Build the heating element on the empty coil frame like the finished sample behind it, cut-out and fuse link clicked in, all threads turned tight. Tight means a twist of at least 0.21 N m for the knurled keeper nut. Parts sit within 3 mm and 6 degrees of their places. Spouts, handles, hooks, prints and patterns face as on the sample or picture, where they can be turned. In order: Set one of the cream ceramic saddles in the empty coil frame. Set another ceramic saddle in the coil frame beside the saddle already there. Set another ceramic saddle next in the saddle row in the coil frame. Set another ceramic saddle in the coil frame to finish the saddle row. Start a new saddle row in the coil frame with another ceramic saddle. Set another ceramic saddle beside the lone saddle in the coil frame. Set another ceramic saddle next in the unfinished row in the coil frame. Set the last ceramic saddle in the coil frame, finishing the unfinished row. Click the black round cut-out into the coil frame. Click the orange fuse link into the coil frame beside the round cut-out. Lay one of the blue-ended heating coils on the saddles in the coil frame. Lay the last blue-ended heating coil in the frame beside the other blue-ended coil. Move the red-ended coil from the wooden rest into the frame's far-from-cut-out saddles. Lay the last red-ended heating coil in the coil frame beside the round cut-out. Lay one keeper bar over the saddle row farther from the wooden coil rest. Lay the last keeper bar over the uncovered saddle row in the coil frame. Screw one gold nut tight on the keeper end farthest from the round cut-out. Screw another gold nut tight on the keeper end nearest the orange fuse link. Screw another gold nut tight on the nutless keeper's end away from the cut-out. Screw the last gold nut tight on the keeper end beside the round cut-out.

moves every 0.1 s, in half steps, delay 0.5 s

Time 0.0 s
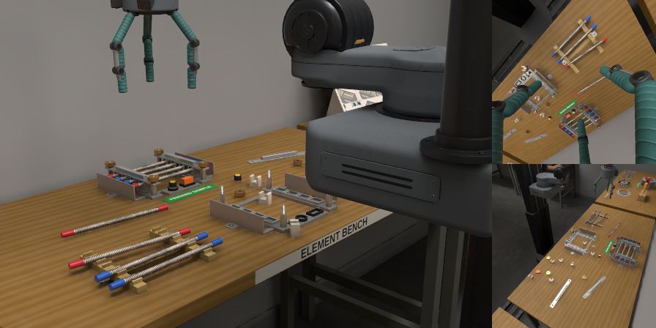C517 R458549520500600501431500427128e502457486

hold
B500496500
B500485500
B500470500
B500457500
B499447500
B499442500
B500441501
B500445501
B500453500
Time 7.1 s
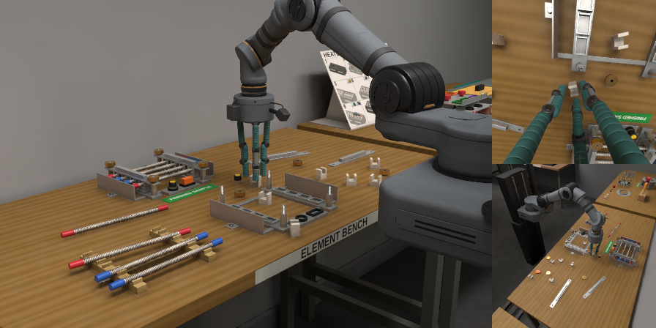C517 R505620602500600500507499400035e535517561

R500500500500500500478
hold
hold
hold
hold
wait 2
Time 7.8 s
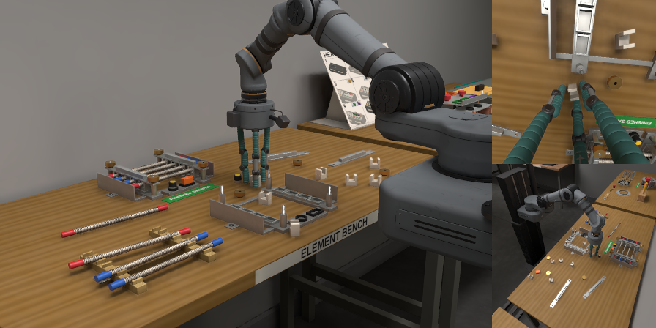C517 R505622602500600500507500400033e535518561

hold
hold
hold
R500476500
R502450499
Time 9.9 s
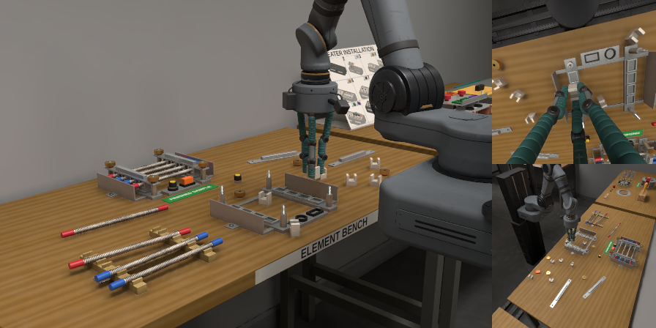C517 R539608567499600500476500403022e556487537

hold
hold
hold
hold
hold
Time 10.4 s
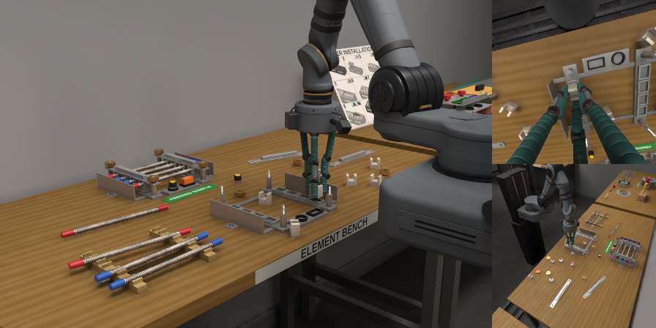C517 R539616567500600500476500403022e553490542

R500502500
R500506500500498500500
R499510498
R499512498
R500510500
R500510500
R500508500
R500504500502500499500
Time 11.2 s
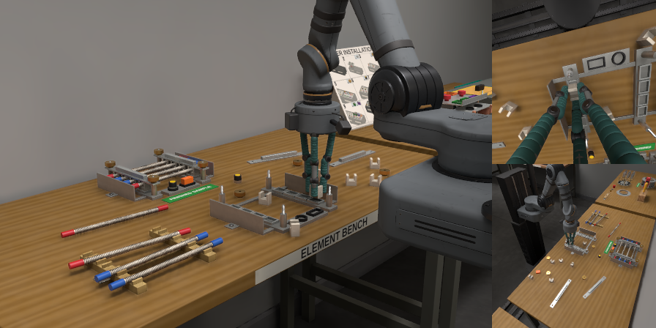C517 R539617567500600500477500403022e552491543

hold
hold
R500500500500500500513
hold
hold
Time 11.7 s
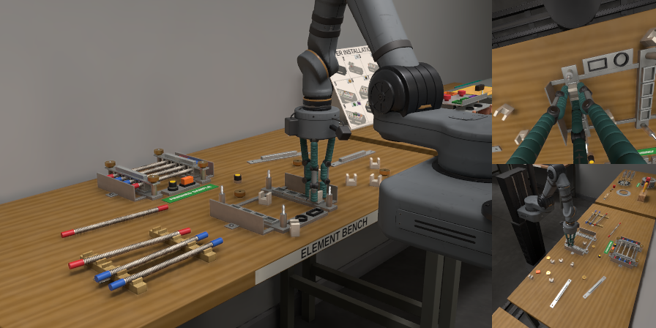C517 R539620567500600500477500403022e551492545

hold
hold
hold
R500478500
R498454501
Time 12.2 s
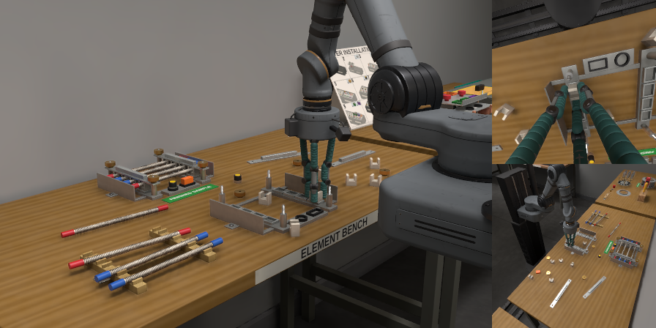C517 R539620567500600501477501403032e551492544

R484436502500496500500
R466434505498490501500
R432454508498482501500
R406480511500474500500
R395498511500472500500
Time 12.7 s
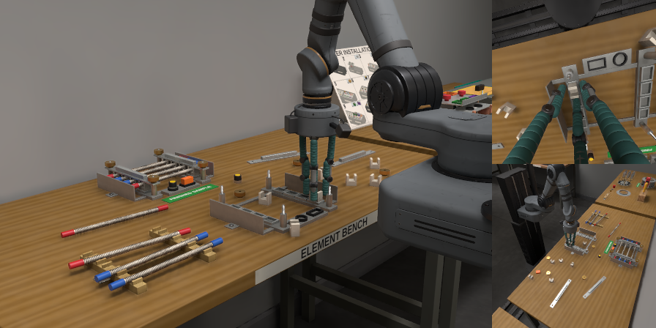C517 R539615567500600501477501403035e553490541

R402508512500474500500
R434522507500482500500
R466536505501490502500
R486536502
R496526501
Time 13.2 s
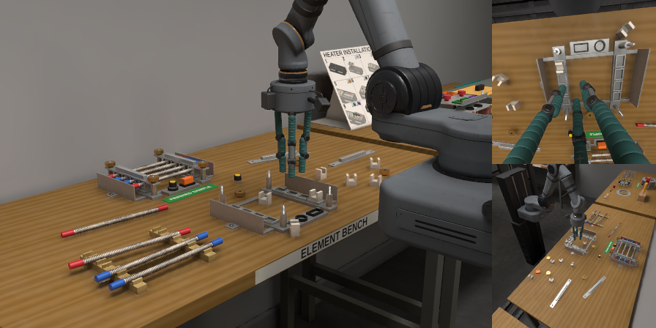C517 R520605569500600500495500400035e547490536

R500514500
hold
R502500499
hold
hold
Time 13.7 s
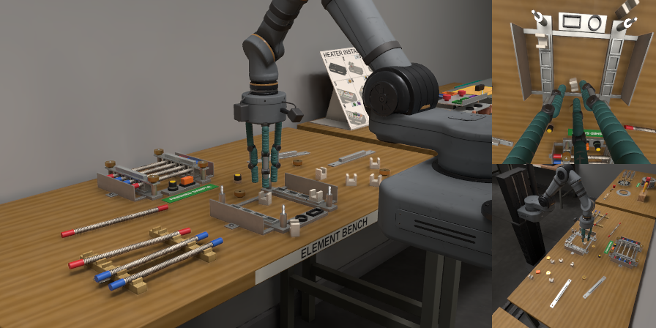C517 R510612570500600500504500400035e538496540

hold
R500520500500498500496
R500538500
R500540500
R500530500
R502516499500500500500
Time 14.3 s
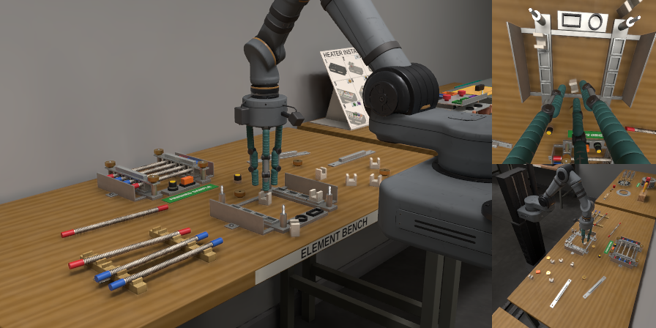C517 R510613570500600500504500400035e538496540

hold
R500500500
hold
R500500500500500500482
hold
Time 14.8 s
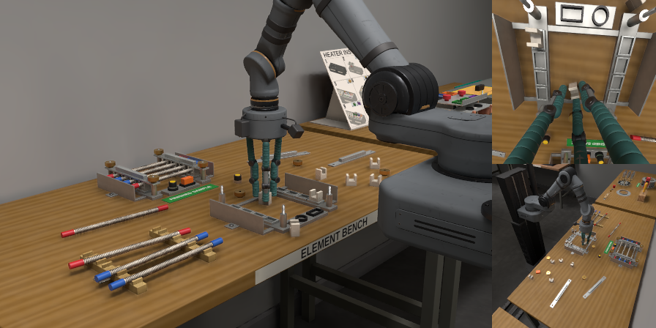C517 R510621570500600500505500400031e535500544

hold
hold
hold
hold
hold
hold
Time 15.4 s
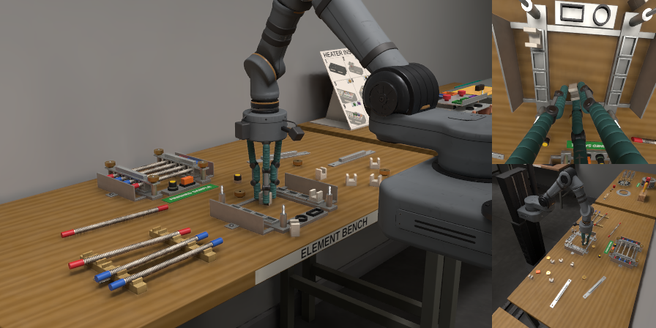C517 R510621570500600500505500400023e535500544

R500478500
R500452500
R508428500500502500500
R523418502500508500500
R555438506498520501500
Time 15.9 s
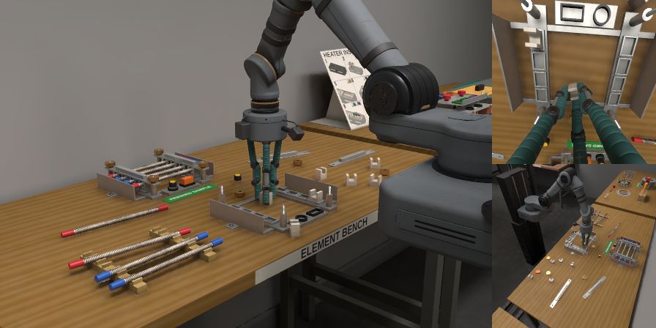C517 R510621570500600500505500400022e535500544

R584470511498530501500
R590500513498534501500
R582522511499530498500
R549544506499518498500
R517556502
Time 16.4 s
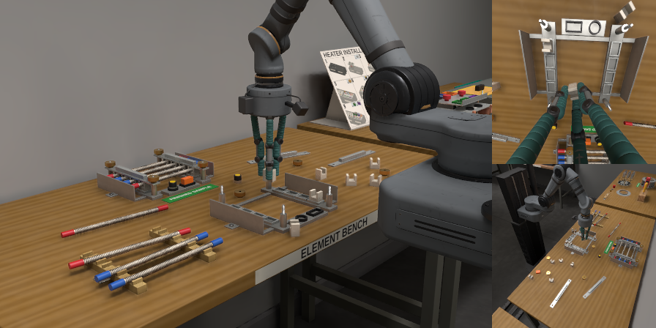C517 R516604571499600501497501400022e545491537

R502548501
R500530500
R499512498
hold
R500500500
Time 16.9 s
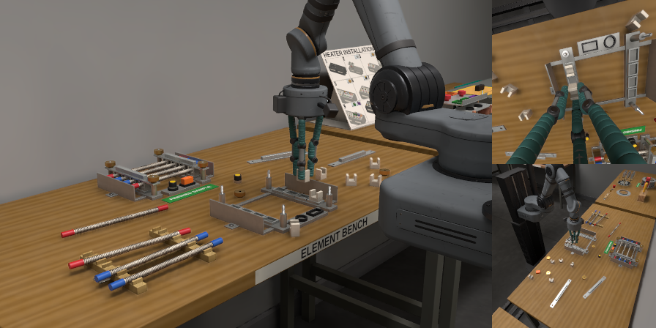C517 R533612573499600500477499403022e552491543

hold
hold
hold
R500502500500502500500
R498506501499504498500
R498510501499504498500
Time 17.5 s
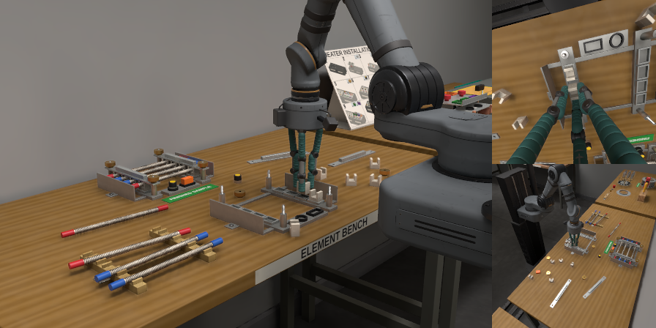C517 R533616573499600500477500403022e550493545

R500508500
R500506500
R502506499
R500508500
R500508500
R500506500
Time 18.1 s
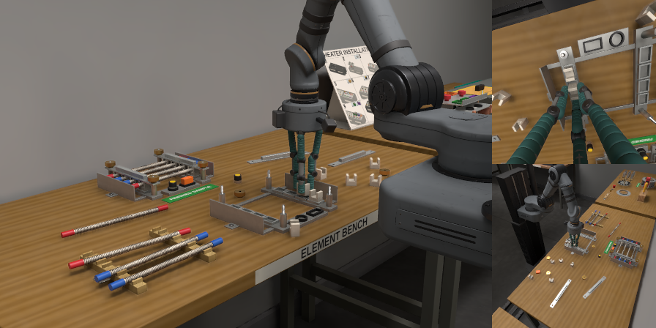C517 R532617573500600500475500403022e549494546

hold
hold
R500500500500500500513
hold
hold
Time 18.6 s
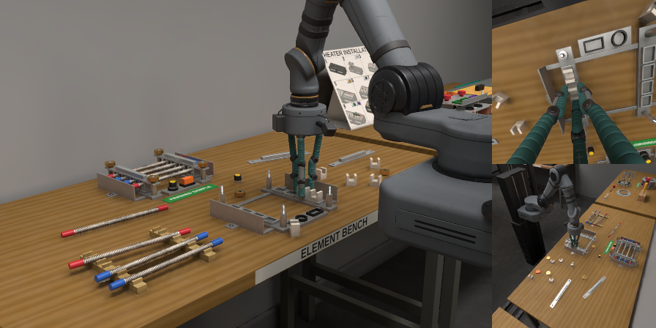C517 R533619573500600500475500403022e549495547

hold
hold
hold
R500478500
R502454501
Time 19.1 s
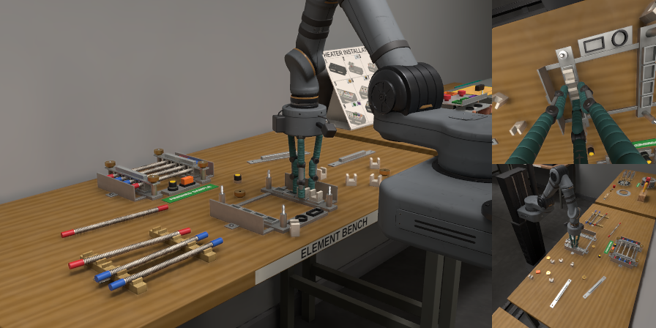C517 R533619573500600500475500403033e549495547

R514436513500492500500
R530434525500482500500
R552454548500466500500e546486502
R574482567500452500500e550500532
R587498578498444501500e557510551
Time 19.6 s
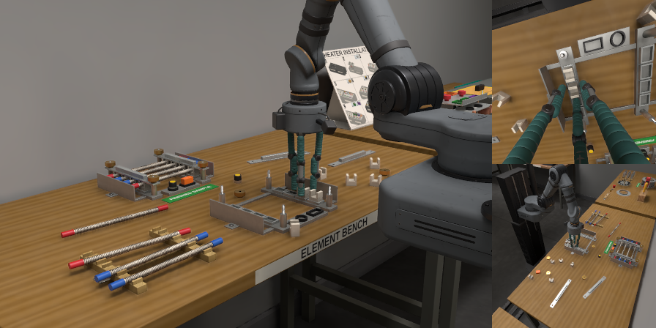C517 R533614573500600500475500403035e551492544

R592500581500444500500
R587502576500446500500
R576508567500450500500
R552524546502466499500
R527538524502482499500
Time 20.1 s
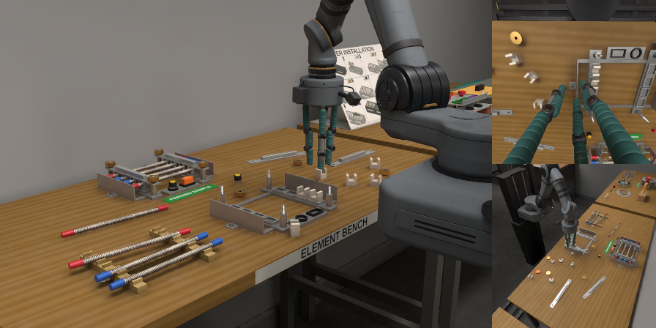C517 R548604587500600500509500400035e564490547

R508536508
R501528502
R500514500
hold
hold
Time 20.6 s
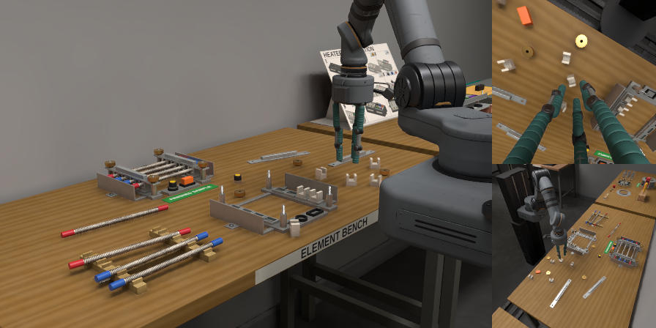C517 R566609602500600499545500410035e575495560

hold
hold
R500522500
R502540499
R502540499500502500500
R502530499
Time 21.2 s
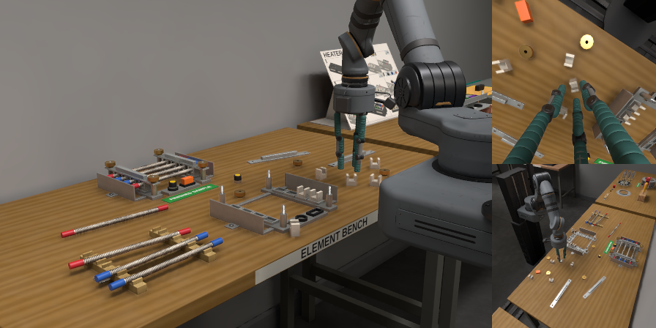C517 R566613602500600500545500411035e575497562

R499516498
hold
R500500500
hold
R500500500500500500478
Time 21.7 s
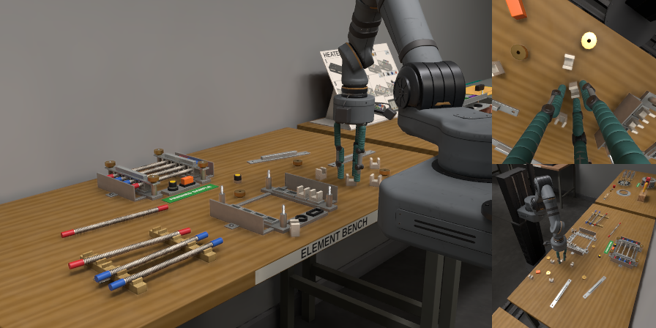C517 R566621602500600500544500410035e574501566

hold
hold
hold
hold
hold
hold
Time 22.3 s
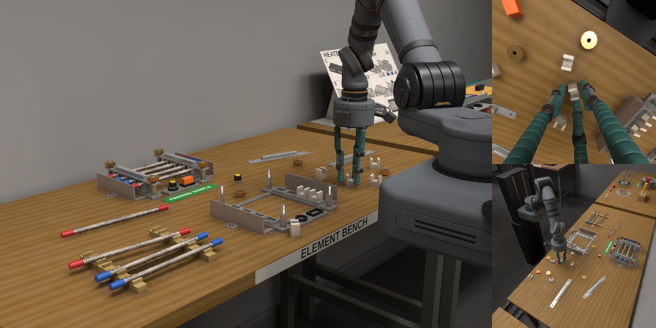C517 R566621602500600500544500410032e574501566

hold
hold
hold
R500478500
R500452500
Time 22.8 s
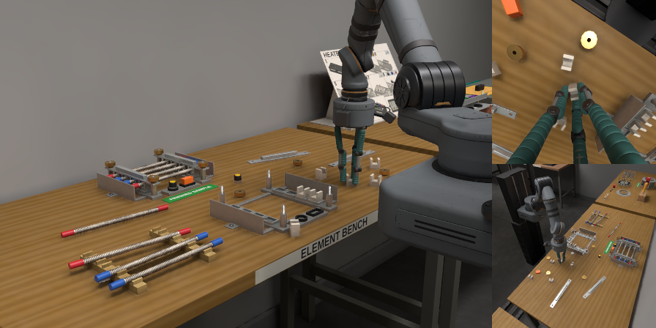C517 R566621602500600500544500410022e574501566

R495428495500502500500
R483416490500508500500
R456436475500522500500
R429464459498536499500
R410488450498544499500
R400498444498548501500
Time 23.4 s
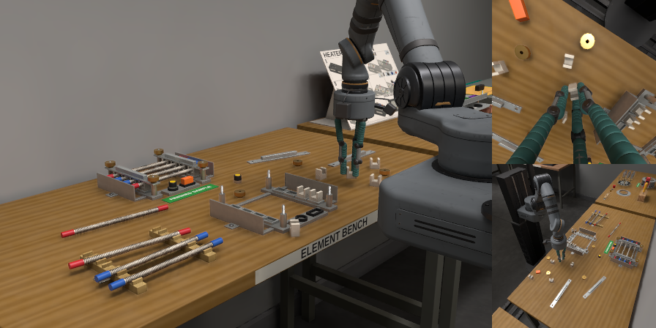C517 R566612602500600501544501410022e575496561

R400500442501550502500
R402502441501550502500
R414514450500544500500
R434528462498534501500
R463544479499520502500
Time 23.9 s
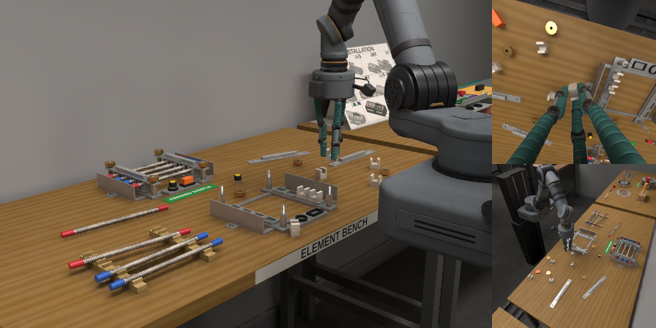C517 R546602591500600500512500401022e563491549

R488556493
R500548500
R501530502
R502514499
R502504499
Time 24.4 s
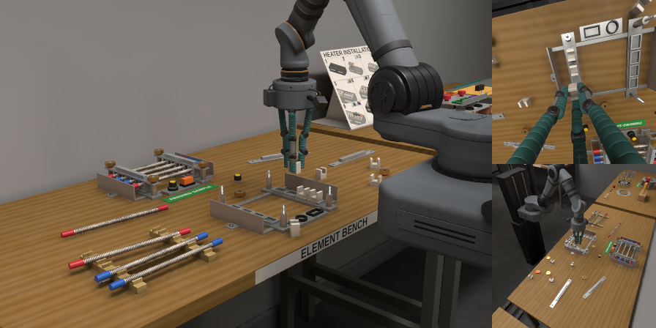C517 R526608579500600500477500403022e549493544

hold
hold
hold
R500502500
R500506500500502500500
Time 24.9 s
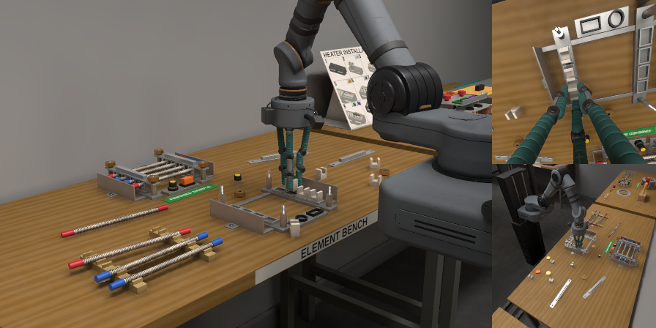C517 R526616579499600500477500403022e547496548

R500508500
R500508500
R500508500
R500508500
R500506500
R500506500
R500504500
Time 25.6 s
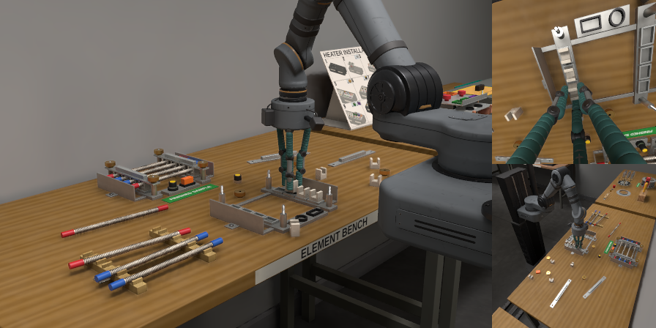C517 R526617579499600500476500403022e546497548

R500502500
hold
hold
R500500500500500500513
hold
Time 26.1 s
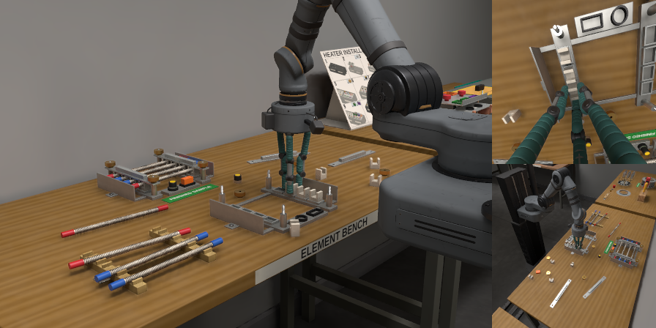C517 R526619579499600500476500403022e546498549

hold
hold
hold
hold
hold
hold
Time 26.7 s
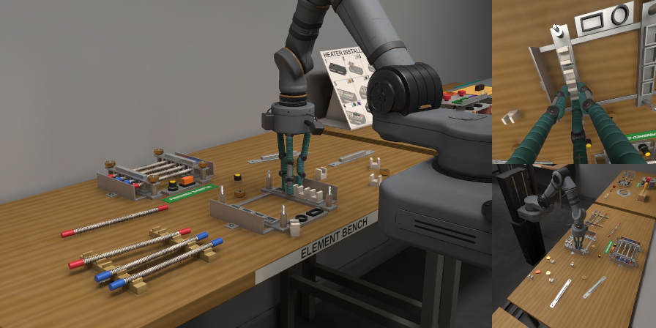C517 R526619579499600500476500403029e546498549

R500476500
R502452501
R517434508500498500500
R539432514499494498500
R569454527499490498500
R597482538500486500500
R613496544498484501500
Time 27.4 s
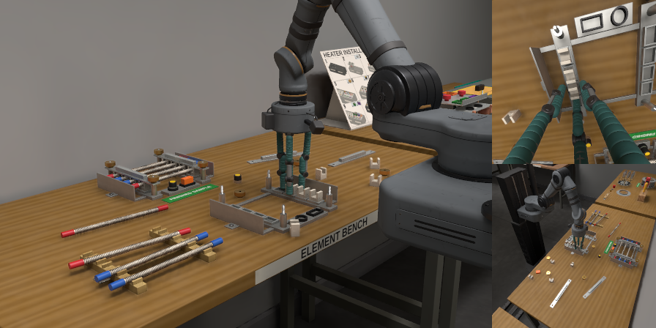C517 R526616580499600500476500403035e547495547

R616500546498482499500
R614500546499482498500
R613500544501482498500
R608502541501484498500
R599508538500486500500
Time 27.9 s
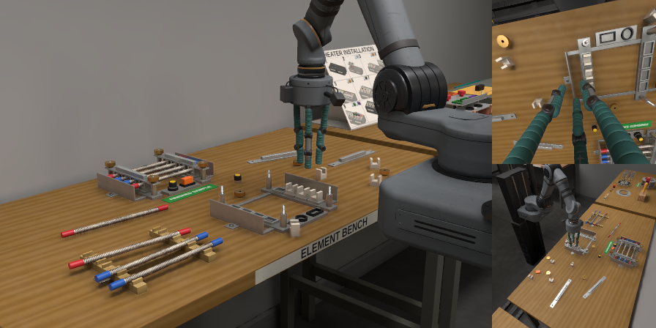C517 R543604586499600501484501401035e563490547

R567526528500490500500
R535540513499494498500
R511538503
R501528502
R500516500502500499500
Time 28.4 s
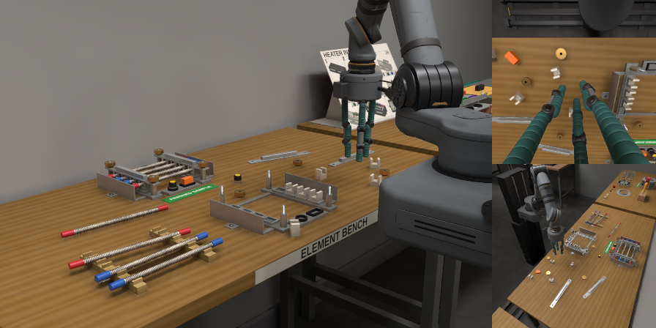C517 R574604598500600500501500400035e582491555

hold
hold
hold
hold
R500520500500504500500
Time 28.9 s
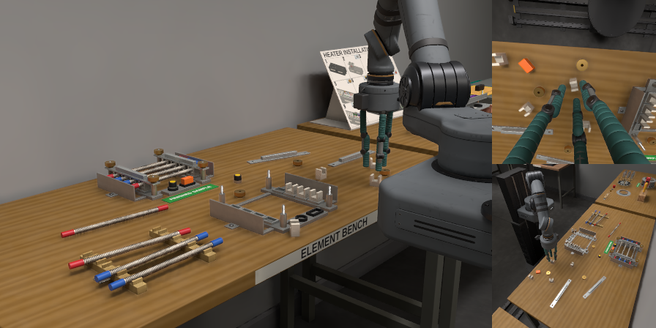C517 R581613601500600499505499400035e584495562

R500538500500508500500
R500540500
R499530498
R501516498
hold
